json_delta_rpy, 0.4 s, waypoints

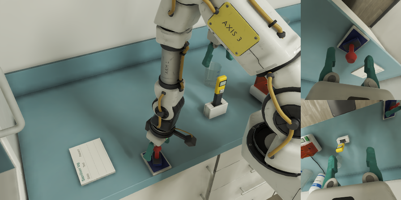R 398 63 273, 0 0 -100, 0 100 0, 72. L 333 298 68, 15 7 -99, -39 92 0, 72. Camera -114 544 686, 68 -34 -65, -45 -89 0

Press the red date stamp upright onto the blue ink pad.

{"right": {"position": {"x": -0.1, "y": 0.0, "z": 0.0}, "rotation": {"roll": 0.1, "pitch": -0.1, "yaw": 0.0}}, "left": {"position": {"x": -6.2, "y": -2.6, "z": 43.5}, "rotation": {"roll": 0.1, "pitch": 0.0, "yaw": 0.0}}}
